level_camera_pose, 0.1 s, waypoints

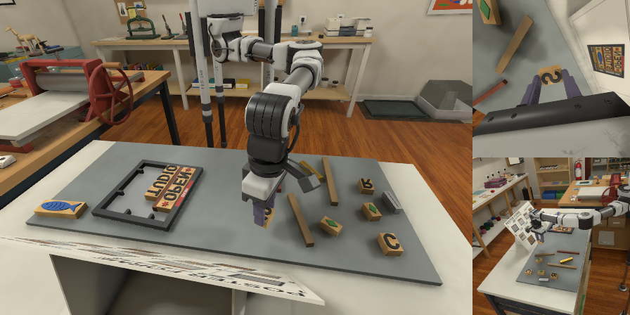R 45 378 318, 0 100 0, -51 0 -86, 41. Base. Camera 469, -2 59 81, 100 4 0
R511594330500600500449500414041 B500500500

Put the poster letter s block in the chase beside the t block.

R503591332500600500438500421033
